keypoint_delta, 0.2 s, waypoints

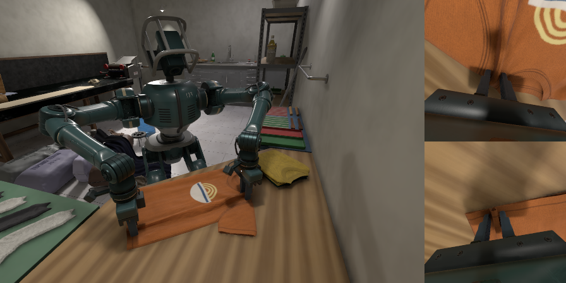R -236 485 414, 0 100 -1, -38 1 93, 22. L 115 485 558, 0 100 -1, -38 1 93, 22. Base. Camera 1300, 0 44 90, 100 1 0

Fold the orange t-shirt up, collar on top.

R500505499498500506501500497 L500505499503500496500500505
